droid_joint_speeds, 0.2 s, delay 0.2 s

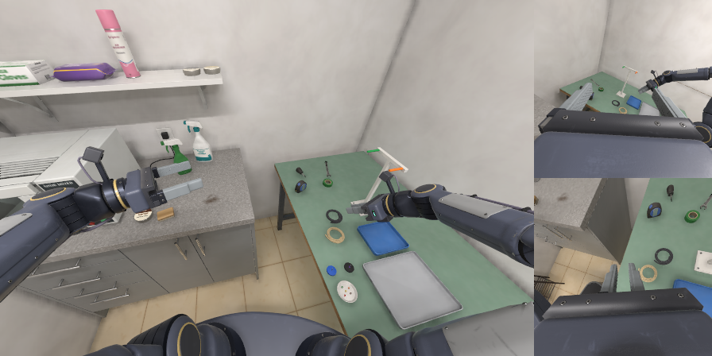R joints 29 9 8 109 29 44 100, 467 -270 1103, 45 49 -75, 62 -77 -12, 20. L joints 23 -20 -6 120 70 76 84, 359 207 1331, 60 -80 -7, -77 -60 23, 110. Torso joints 584. Base. Camera 55 5 1605, 74 5 -67, 7 -100 0

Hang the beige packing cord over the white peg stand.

[0.21, 0.66, 0.11, -0.13, 0.20, -0.32, -0.64, 0.82, 0.00, 0.00, 0.00, 0.00, 0.00, 0.00, 0.00, 0.00, 0.000, 0.000, 0.000, 0.00]
